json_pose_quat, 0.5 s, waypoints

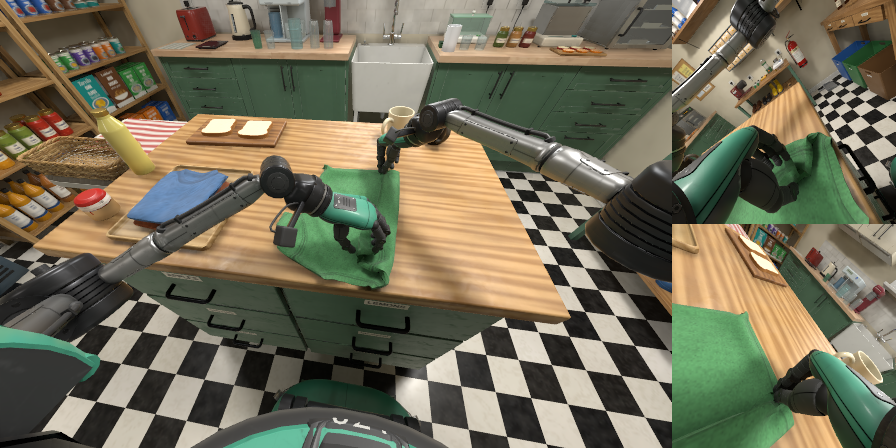R 682 -39 923, 4 3 -100, 79 61 5, 0, tips 17 45 125, 23 54 127, 8 49 126, -13 47 122, -28 49 109. L 396 2 931, 3 -21 -98, -14 97 -21, 32, tips 15 -23 124, 21 -70 125, 4 -70 125, -13 -71 122, -28 -73 109. Base. Head 9 43. Camera 129 12 1308, 64 11 -76, 15 -99 -2
{"right": {"position": [0.682, -0.039, 0.923], "rotation": [0.009, 0.439, 0.898, 0.022], "gripper": 0.000, "thumb": [0.017, 0.045, 0.125], "index": [0.023, 0.054, 0.127], "middle": [0.008, 0.049, 0.126], "ring": [-0.013, 0.047, 0.122], "little": [-0.028, 0.049, 0.109]}, "left": {"position": [0.396, 0.002, 0.931], "rotation": [0.008, -0.072, 0.992, -0.106], "gripper": 0.032, "thumb": [0.015, -0.023, 0.124], "index": [0.021, -0.070, 0.125], "middle": [0.004, -0.070, 0.125], "ring": [-0.013, -0.071, 0.122], "little": [-0.028, -0.073, 0.109]}, "base": [0.000, 0.000, 0.000], "head": [0.150, 0.750]}

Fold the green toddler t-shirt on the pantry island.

{"right": {"thumb": [0.019, 0.080, 0.107], "index": [0.019, 0.029, 0.115], "middle": [0.005, 0.038, 0.119]}, "left": {"position": [0.398, 0.031, 0.942], "rotation": [0.005, -0.072, 0.996, -0.059], "middle": [0.004, -0.071, 0.125], "ring": [-0.012, -0.070, 0.122], "little": [-0.028, -0.074, 0.109]}}
